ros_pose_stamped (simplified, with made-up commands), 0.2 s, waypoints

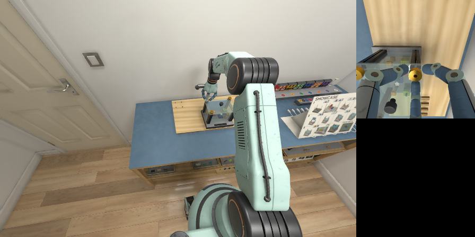R 627 -85 171, 0 0 -100, 87 -49 0, 29, tips 0 -23 146, 20 11 146, -19 11 146. Base. Head -7 53. Camera 42 200 764, 60 -8 -80, -13 -99 0
pose: {position: {x: 0.6270, y: -0.0852, z: 0.1707}, orientation: {x: -0.863, y: -0.505, z: 0.002, w: 0.000}}
gripper: {position: 0.0289}
thumb: {thumb_x: 0.0000, thumb_y: -0.0225, thumb_z: 0.1461}
index: {index_x: 0.0196, index_y: 0.0110, index_z: 0.1465}
middle: {middle_x: -0.0193, middle_y: 0.0112, middle_z: 0.1460}
base: {forward: 0.0000, left: 0.0000, turn_left: 0.000}
head: {pan: -0.130, tilt: 0.925}

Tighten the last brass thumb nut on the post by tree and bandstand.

pose: {position: {x: 0.6272, y: -0.0851, z: 0.1706}, orientation: {x: -0.720, y: -0.694, z: 0.004, w: 0.001}}
gripper: {position: 0.0295}
thumb: {thumb_x: 0.0000, thumb_y: -0.0226, thumb_z: 0.1461}
index: {index_x: 0.0196, index_y: 0.0110, index_z: 0.1464}
middle: {middle_x: -0.0195, middle_y: 0.0112, middle_z: 0.1460}
base: {forward: 0.0000, left: -0.0002, turn_left: 0.000}
